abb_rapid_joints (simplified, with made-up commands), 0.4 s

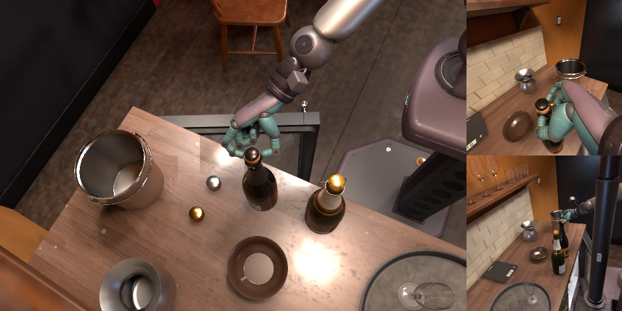R joints 4 24 51 110 59 9 -29, 395 427 1211, -31 64 -71, 90 43 0, 20, tips 16 23 107, 17 71 107, 6 45 64, -10 41 57, -21 41 52. Torso joints 807. Camera 228 628 1855, 29 -27 -92, -88 -46 -14
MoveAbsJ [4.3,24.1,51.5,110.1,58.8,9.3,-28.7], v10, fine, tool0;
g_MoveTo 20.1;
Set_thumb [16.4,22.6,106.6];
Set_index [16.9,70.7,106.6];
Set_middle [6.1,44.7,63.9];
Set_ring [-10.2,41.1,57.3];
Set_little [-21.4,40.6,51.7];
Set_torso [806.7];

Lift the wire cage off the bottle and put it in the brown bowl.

MoveAbsJ [3.4,21.9,49.6,109.8,58.0,11.5,-26.5], v30, fine, tool0;
g_MoveTo 5.5;
Set_thumb [17.7,31.8,103.7];
Set_index [18.8,61.7,104.1];
Set_middle [6.1,45.5,62.6];
Set_ring [-10.0,42.5,55.9];
Set_little [-21.6,42.2,51.2];
